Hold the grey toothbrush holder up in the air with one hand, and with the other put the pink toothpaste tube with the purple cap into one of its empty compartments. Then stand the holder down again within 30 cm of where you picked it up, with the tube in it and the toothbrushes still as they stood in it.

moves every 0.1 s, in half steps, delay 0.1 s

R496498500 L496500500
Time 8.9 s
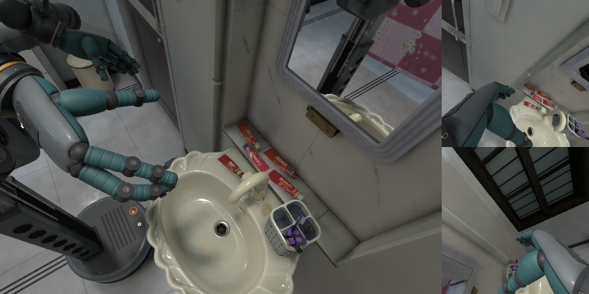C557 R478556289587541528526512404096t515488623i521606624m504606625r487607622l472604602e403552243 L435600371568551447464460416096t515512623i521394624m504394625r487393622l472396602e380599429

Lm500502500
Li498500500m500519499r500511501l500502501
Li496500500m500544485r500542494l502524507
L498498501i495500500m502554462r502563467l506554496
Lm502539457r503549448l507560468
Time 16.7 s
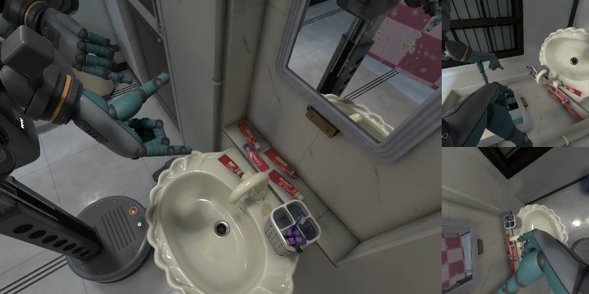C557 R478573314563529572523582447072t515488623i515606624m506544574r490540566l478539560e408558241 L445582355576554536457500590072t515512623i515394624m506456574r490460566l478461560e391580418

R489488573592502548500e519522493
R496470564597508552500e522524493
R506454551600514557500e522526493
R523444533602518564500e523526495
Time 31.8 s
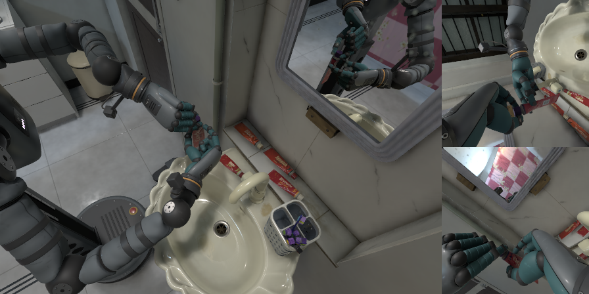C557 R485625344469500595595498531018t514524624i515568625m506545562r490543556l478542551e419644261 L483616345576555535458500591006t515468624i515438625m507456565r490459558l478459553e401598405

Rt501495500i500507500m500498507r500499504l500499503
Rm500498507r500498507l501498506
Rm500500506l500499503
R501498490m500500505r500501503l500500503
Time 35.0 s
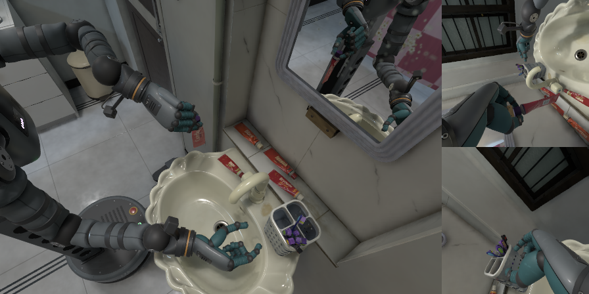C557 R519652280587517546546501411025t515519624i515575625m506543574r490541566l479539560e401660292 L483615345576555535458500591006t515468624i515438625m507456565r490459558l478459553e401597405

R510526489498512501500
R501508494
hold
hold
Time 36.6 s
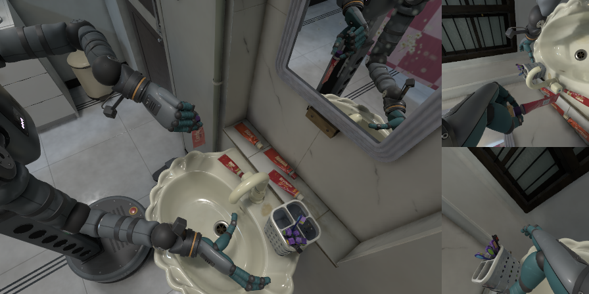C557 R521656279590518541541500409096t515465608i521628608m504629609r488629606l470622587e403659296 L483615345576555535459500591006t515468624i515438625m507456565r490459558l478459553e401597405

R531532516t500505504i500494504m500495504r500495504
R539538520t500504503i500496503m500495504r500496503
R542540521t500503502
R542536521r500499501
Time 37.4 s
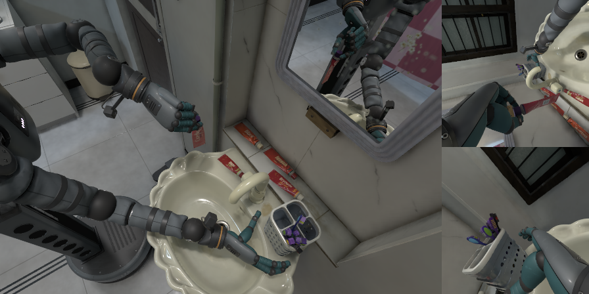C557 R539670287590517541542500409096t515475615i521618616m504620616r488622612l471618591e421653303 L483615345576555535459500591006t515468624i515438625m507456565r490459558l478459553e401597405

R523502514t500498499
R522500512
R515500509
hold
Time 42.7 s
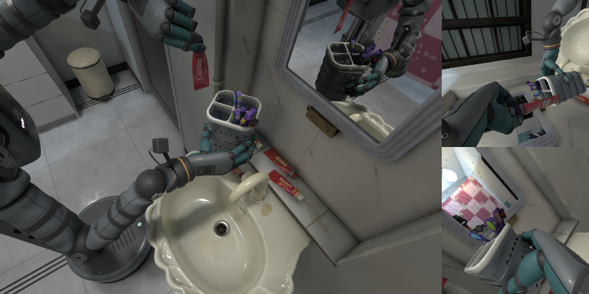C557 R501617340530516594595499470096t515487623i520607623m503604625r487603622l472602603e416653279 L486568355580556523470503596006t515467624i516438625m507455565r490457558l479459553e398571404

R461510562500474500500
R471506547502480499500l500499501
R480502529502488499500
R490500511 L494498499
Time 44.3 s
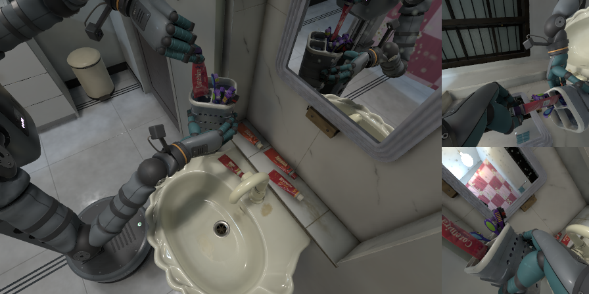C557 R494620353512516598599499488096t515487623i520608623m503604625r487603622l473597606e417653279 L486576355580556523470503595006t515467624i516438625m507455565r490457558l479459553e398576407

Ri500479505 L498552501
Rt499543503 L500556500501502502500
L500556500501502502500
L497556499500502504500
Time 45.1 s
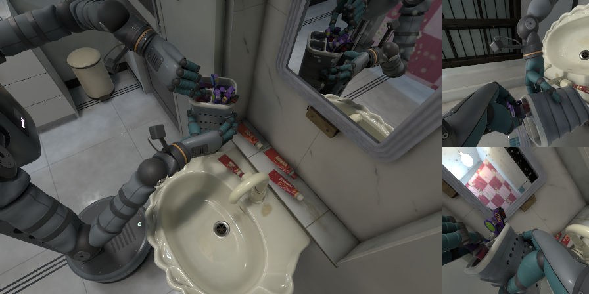C557 R494620353512516598599499488096t514487623i520607623m503604625r487603622l473597606e417653279 L487598355578558522472501596006t515467624i516438625m507455565r490457558l479459553e398588411

L496504500
hold
hold
Lt501496499i500504499
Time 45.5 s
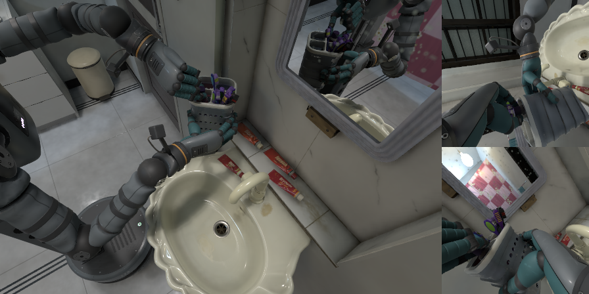C557 R494620353512516598599499488096t514487623i520607623m503604625r487603622l473597606e417653279 L486599355578558522472501596006t515467624i516438625m507455565r490457558l479459553e398589411

Lt500499500i500501500
Lt500501500i500499500
Li500499500
Lt500502500i500498500
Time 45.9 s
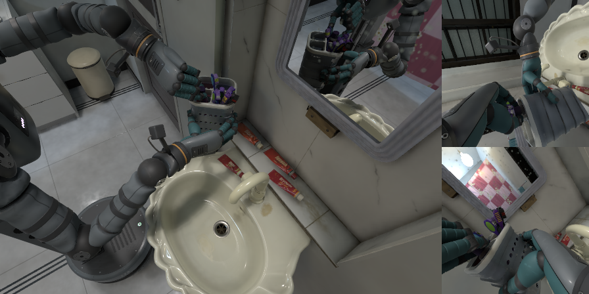C557 R494620353512516598599499488096t514487623i520607623m503604625r487603622l473597606e417653279 L486599355578559522472501596008t515469624i516436625m507455565r490457558l479459553e398589411

Lt500503500i500498500
Lt500506500i500495500m500500502r500501502l500501501
Lm500499503r500502504l500501502
Rt501542504i499481505m502480501 Lt500504500m500501506r500500504l501502503
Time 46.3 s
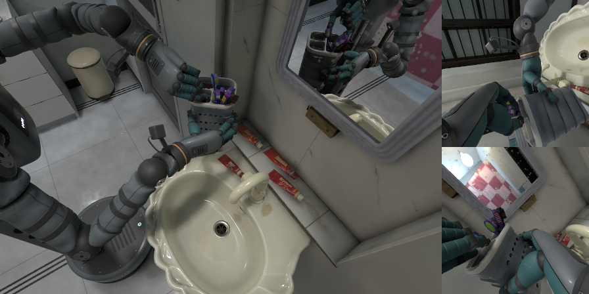C557 R494620353512516598599499488096t513487623i520607623m503604625r487603622l473597606e417653279 L486599355578558522472501596014t515473624i516432625m507455566r490458559l479460553e398589411

Lm500502507r500500504l501502503
Lm500502504l501501503
Lm500500502r500500502l500500502
L496494500m499500502r500500502
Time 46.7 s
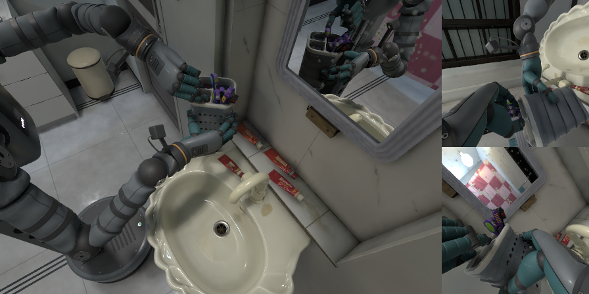C557 R494620353512516598599499488096t513486622i520608623m504603626r487603622l473597606e417653279 L486599355578558522472501596017t515476624i516431626m507457572r490459563l479462557e398589411

L490476499l500500501
L482456497m500500501r500501501l500500501
L473440498r500501501l500500501
R498496497 L465432508500502500500l500499501
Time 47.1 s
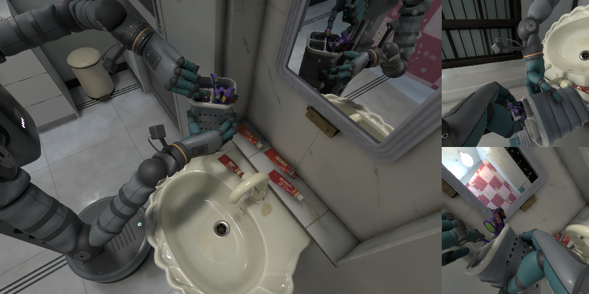C557 R494620353512516598599499488096t513486622i520608623m504603626r487603622l473597606e417653279 L485594354578558522472501596017t515476624i516431626m506457574r490459565l479462558e398586411

R508492479500508500500 L452446533500506500500
R521490458502518499500 L442466558500508500500
R531486440504526500500t502543504m501482500 L439482569500510500500
R542484428504530500500 L443492567500510500500t500503500i499497500e447514555
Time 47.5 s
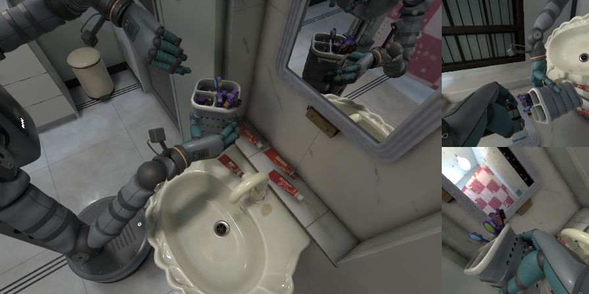C557 R497618346521515597598499479096t513486622i520607623m504603626r487603622l473597606e416653279 L474582363579558518476501597017t515476624i516431626m506457574r490460566l478461559e389583421

R549488424502530499500 L455498552500508500500t500509500i499491500
R554492424500530500500 L470500535t500514500i500486500
R555494425500530500500 L485500517i500489500
R557494429502528499500 Lt500507500
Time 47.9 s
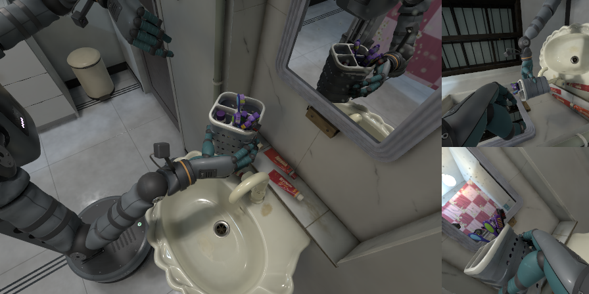C557 R510616329543514589590499457096t514486622i520608623m503603626r487602622l473597606e417653280 L466582373580558514481502598033t515486625i515419626m506457574r490460566l478461559e382585427

R557494429502528499500
R557492429500528500500
R555494430500528500500
R553500431499528498500e528488511
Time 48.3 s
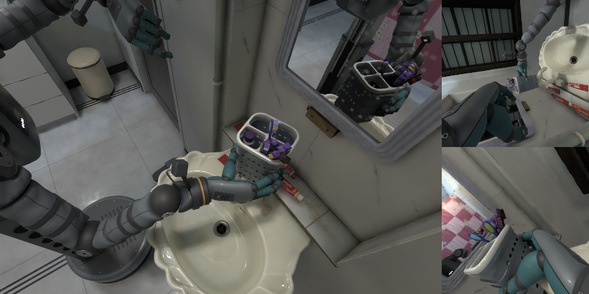C557 R524615312560513579579500439096t514486622i520608623m503603626r487602622l473597606e423651282 L466582373580558515481501598039t515491625i515416626m506457574r490460566l478461559e382585427

R551514435500528500500e521490515 L497500502500502500500
R549530439500528500500e517496527
R540550451500526500500t503543504i498482504e506502536 L496498500
R531568466500524500500e498508542 L496498500
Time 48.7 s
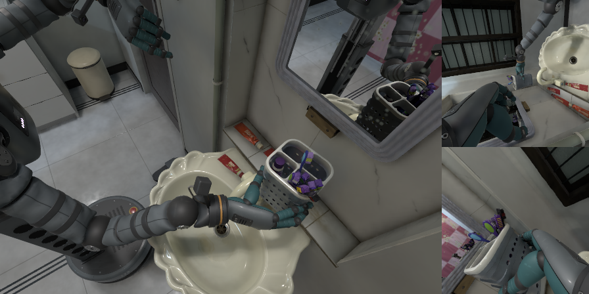C557 R535619298574513566567499425096t514486622i520608623m503603626r487602622l473597606e426650285 L466582373580558514482501598039t515491625i515416626m506457574r490460566l478461559e382585427

R519578478499520498500
R511584488500516500500
R506584491500516500500t500543504i500483505m502481500
R506584494500514500500
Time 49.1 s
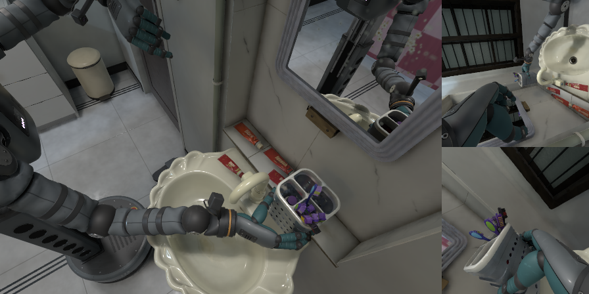C557 R541639292584513553553499415096t516487623i519607623m503603626r487602622l473597606e423652296 L466582373580558514482501598039t515491625i515416626m506457574r490460566l478461559e382585427

R506586494500514500500t499542504
R506582491502514499500
R504574495500512500500
R503562498500508500500
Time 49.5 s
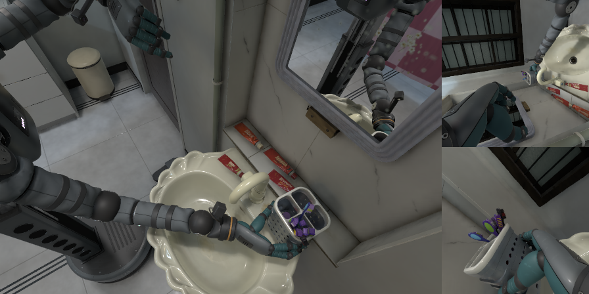C557 R543658290589513544544500410096t515486622i520608623m504603626r487602622l473597606e425651304 L466582373580558514482501598039t515491625i515416626m506457574r490460566l478461559e382585427

R500546500
R497530499
R497522499
R497518499
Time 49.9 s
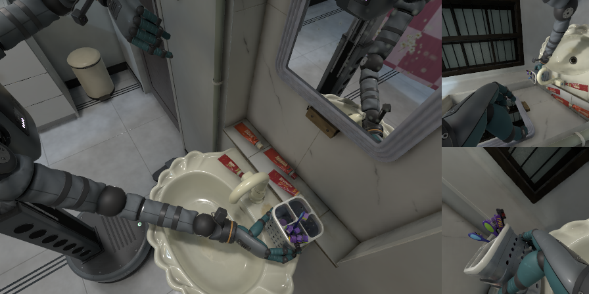C557 R544668290590513542542500409096t515486622i520608623m504603626r487602622l473597606e427650304 L466582373580558514482501598039t515491625i515416626m506457574r490460566l478461559e382585427

R497508499t499543504i499482505m502482500
hold
hold
hold
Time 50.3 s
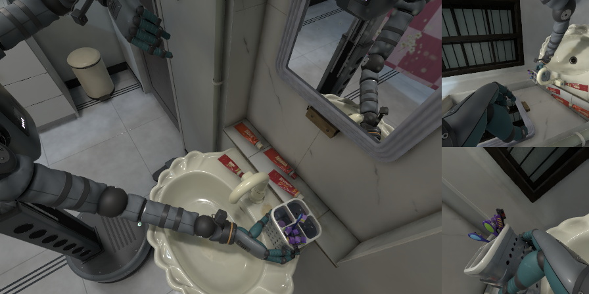C557 R544671290590513542542500409096t514486622i520608623m504603626r487602622l473597606e428649303 L466582373580558514482501598039t515491625i515416626m506457574r490460566l478461559e382585427

Rt500541504i499483504m501483500
Rt500519505i500492503m501492501r500497501
Rt501500500i500499500m500501500r500501500
Rt501500500i500501500l500501500
Rt500501500i500502499m500502499r500502500l500502499
Rt500501500i500505497m500503499r500503499l500503499
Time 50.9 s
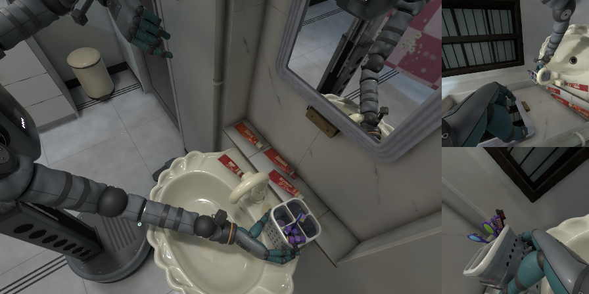C557 R544671289590513542542500409096t513482621i520609623m504604626r487603622l473597606e428649303 L466582373580558514482501598039t515491625i515416626m506457574r490460566l478461559e382585427

Rt501499500i500508496m500504499r500504499l500504498
Rt502493496i501510493m500509495r500509495l500510494
Rt502489493i501514489m500514491r501511494l500514490
Rt500492494i501508493m500511493
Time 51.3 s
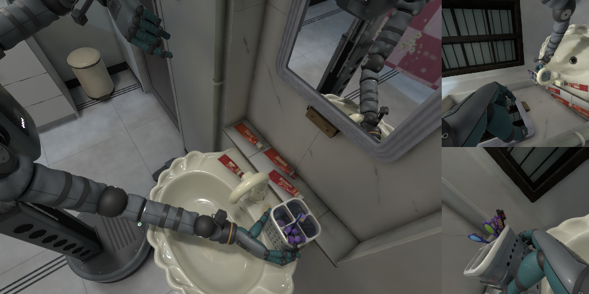C557 R544670290590513542542500409096t515478619i520616619m504611622r487611619l473605602e428649303 L466582373580558514482501598039t515491625i515416626m506457574r490460566l478461559e382585427

Rt497497497i501502498r500508495l499508493
Rt500501500i500498502l499505496
Rl500502498
R485498495l500501499
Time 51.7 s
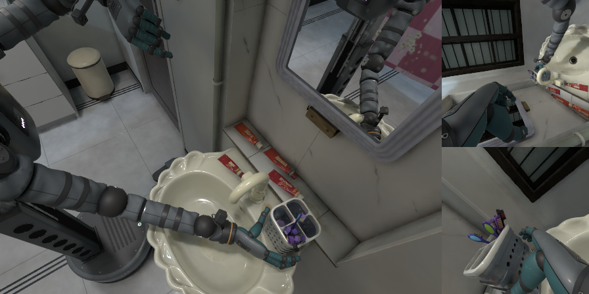C557 R544671290590513542542500409096t514474615i521621615m504620617r487620613l472616593e428649303 L466582373580558514482501598039t515491625i515416626m506457574r490460566l478461559e382585427

R467496485l500501499
R453492478l500500501
R445486476l500500501
R442468475l500501500
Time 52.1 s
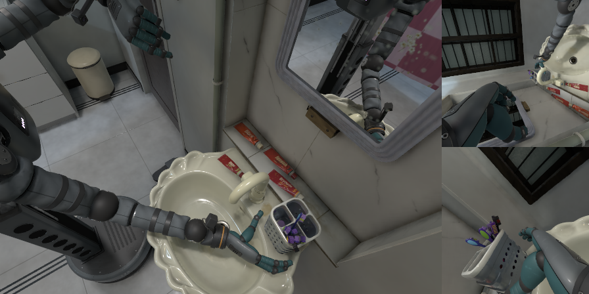C557 R535669285590513542542500409096t515474615i521620615m504620617r487621613l472617593e418655301 L466582373580559514482501598039t515491625i515416626m506457574r490460566l478461559e382585427

R444442474499500498500
R446428478
R448424478
R458434482e469506477
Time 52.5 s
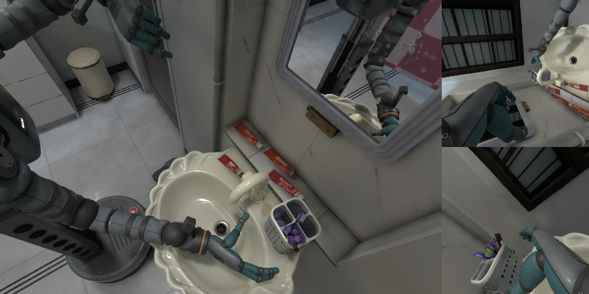C557 R523655280590513541542499409096t515474615i521620615m504620617r487621613l472617592e405659297 L466582373580558514482501598039t515491625i515416626m506457574r490460566l478461559e382585427

R468450487e480502480
R481468493e491502489
R492486498e501500497
Re503500501
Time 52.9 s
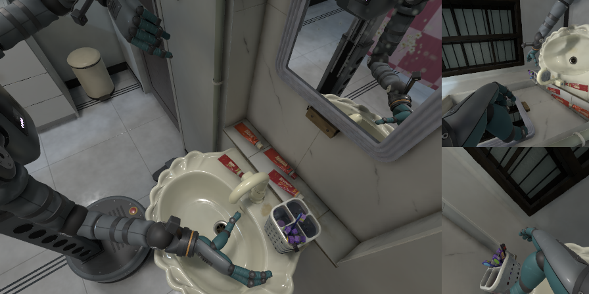C557 R519648278590513542542499409096t515474615i521620615m504620617r487621613l472617592e402659294 L466582373580559514482501598039t515491625i515416626m506457574r490460566l478461559e382585427

hold
hold
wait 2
R499500498
hold
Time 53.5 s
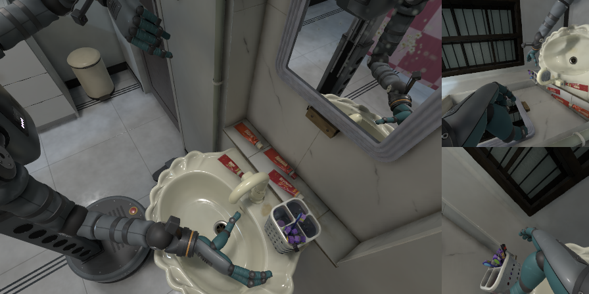C557 R519648278590513542542499409096t515474615i521620615m504620617r487621613l472617592e402660294 L466582373580558514482501598039t515491625i515416626m506457574r490460566l478461559e382585427

hold
hold
hold
hold
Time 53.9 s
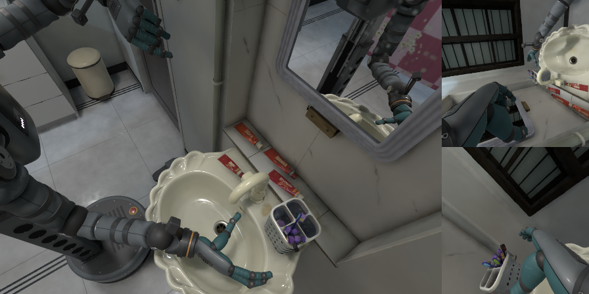C557 R519648278590513542542499409096t515474615i521620615m504620617r487621613l472617592e402659294 L466582373580558514482501598039t515491625i515416626m506457574r490460566l478461559e382585427

hold
hold
hold
hold
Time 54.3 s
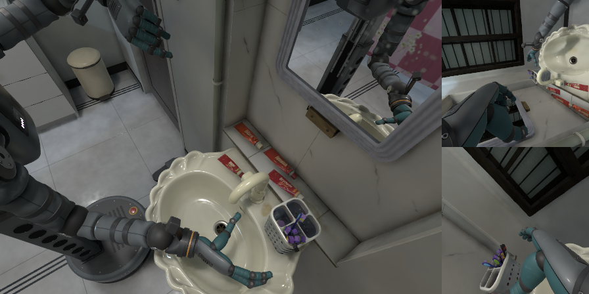C557 R519648278590513542542499409096t515474615i521620615m504620617r487621613l472617592e402659294 L466582373580558514482501598039t515491625i515416626m506457574r490460566l478461559e382585427

done
